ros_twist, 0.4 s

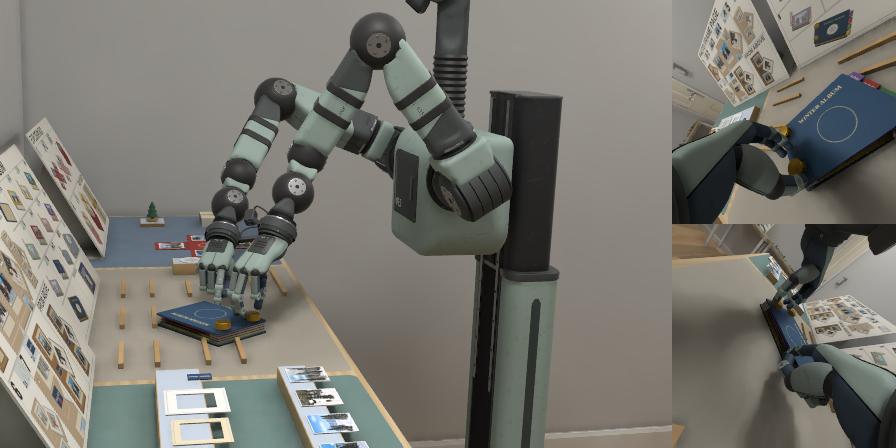R 496 88 6, 7 17 -98, 34 92 18, 0, tips 28 66 79, 24 92 102, 5 34 54, -8 31 49. L 462 246 46, 1 -2 -100, -68 -73 0, 34, tips 13 -16 105, 20 -62 105, 5 -62 105, -8 -34 55. Base. Camera 655 1667 469, -22 -96 -19, -97 22 3

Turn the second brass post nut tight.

right_twist: {linear: {x: 0.000, y: 0.000, z: 0.000}, angular: {x: 0.00, y: 0.00, z: 0.00}}
right_gripper: {position: 0.000}
right_thumb: {thumb_x: 0.000, thumb_y: 0.000, thumb_z: 0.000}
right_index: {index_x: 0.000, index_y: 0.000, index_z: 0.000}
right_middle: {middle_x: 0.000, middle_y: 0.000, middle_z: 0.000}
right_ring: {ring_x: 0.000, ring_y: 0.000, ring_z: 0.000}
left_twist: {linear: {x: -0.001, y: -0.001, z: 0.000}, angular: {x: -0.02, y: 0.02, z: 1.41}}
left_gripper: {position: 0.033}
left_thumb: {thumb_x: 0.000, thumb_y: 0.000, thumb_z: 0.000}
left_index: {index_x: 0.000, index_y: 0.000, index_z: 0.000}
left_middle: {middle_x: 0.000, middle_y: 0.000, middle_z: 0.000}
left_ring: {ring_x: 0.000, ring_y: 0.000, ring_z: 0.000}
cmd_vel: {linear: {x: 0.000, y: 0.000}, angular: {z: 0.000}}
